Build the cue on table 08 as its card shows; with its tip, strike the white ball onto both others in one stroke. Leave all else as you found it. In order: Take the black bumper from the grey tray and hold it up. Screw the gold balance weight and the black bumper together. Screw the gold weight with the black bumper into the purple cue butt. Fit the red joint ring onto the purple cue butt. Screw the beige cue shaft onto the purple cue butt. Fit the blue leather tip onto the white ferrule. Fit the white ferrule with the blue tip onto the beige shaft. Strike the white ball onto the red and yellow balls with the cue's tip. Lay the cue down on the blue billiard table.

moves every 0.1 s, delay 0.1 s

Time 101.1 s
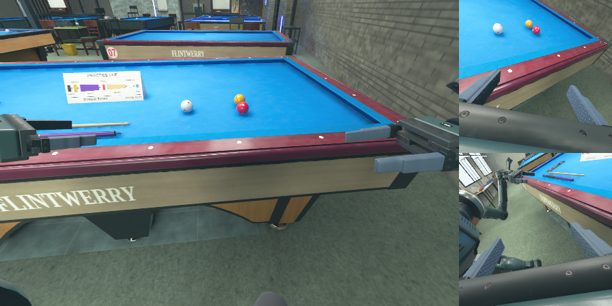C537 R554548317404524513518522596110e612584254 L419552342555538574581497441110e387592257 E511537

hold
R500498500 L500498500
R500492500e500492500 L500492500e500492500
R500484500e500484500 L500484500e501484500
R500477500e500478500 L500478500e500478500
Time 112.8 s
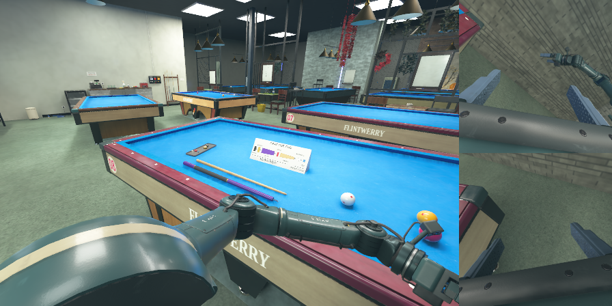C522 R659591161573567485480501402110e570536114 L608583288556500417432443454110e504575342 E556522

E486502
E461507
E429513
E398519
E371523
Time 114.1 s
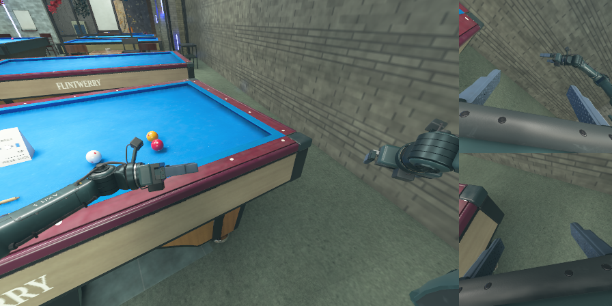C535 R608585364535567565588500453110e627531265 L472578351596500529524443422110e390569267 E482535

hold
hold
hold
hold
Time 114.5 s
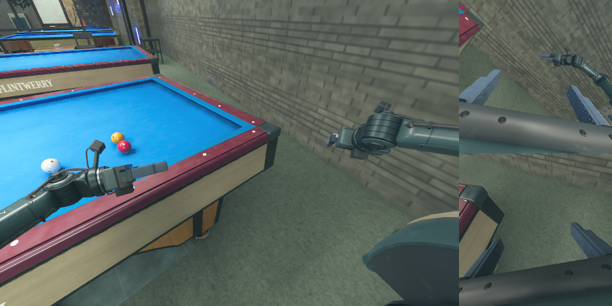C536 R593585375528567569593500463110e623531279 L459577348592500540533443425110e386569255 E476536

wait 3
B500502501
B501505502
B501507503
B502509504
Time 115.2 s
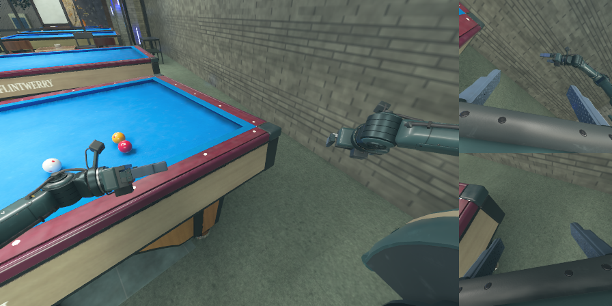C536 R592585375528567569593500463110e623531279 L458577348592500540533443425110e387569255 E476536

B502511505
B502513506
B502515507
B503517508
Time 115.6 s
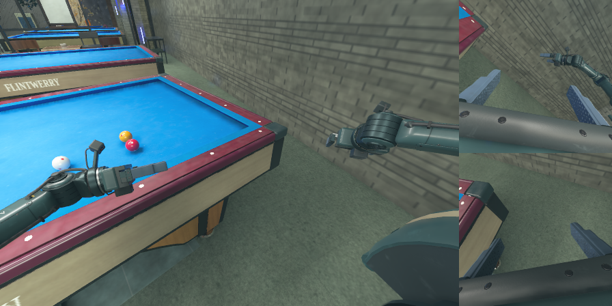C536 R593585375528567569593500463110e623531279 L459577348592500540533443425110e387569255 E476536

B503519509
B503521509
B503523510
B504525511
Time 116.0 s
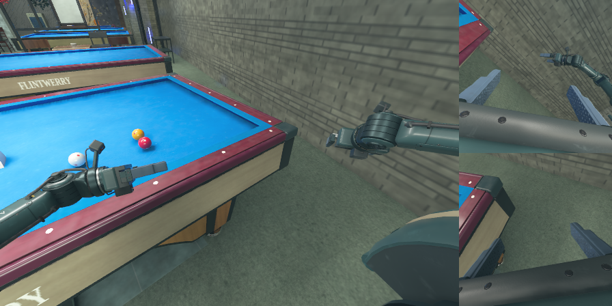C536 R593585375528567569593500463110e624531279 L459577348592500540533443425110e388569255 E476536

B504526512
B504528513
B504529513
B505531514
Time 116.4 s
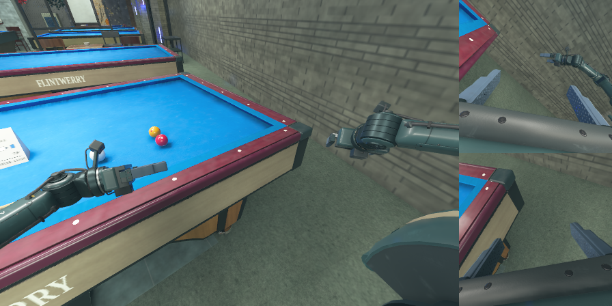C536 R592585375528567569593500463110e624531279 L458577348592500540533443425110e388569256 E476536

B505532515
B505534515
B505535516
B506536516
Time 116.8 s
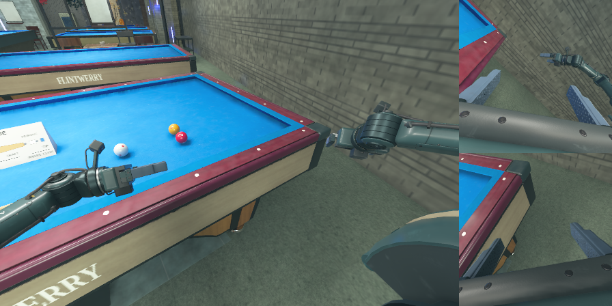C536 R592585375528567569593500463110e625531279 L458577348592500540533443425110e388569256 E476536

B506537517
B506538517
B505539518
B506540518
